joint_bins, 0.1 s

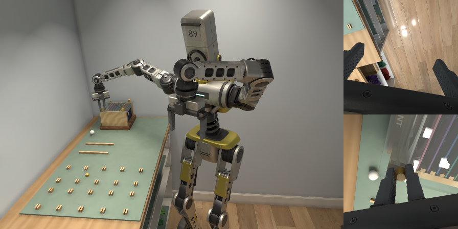R joints 61 110 -89 57 -67 73 64, 114 -753 160, 0 -1 -100, -87 50 0, 17. L joints 135 26 -122 67 -51 98 -147, 500 197 431, 0 0 -100, 0 100 0, 110. Torso joints 448. Base. Camera 1169 655 860, -72 -56 -41, -60 80 -4

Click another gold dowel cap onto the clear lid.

128 127 127 127 129 128 127 78 128 128 128 128 128 128 128 255 128 128 128 128
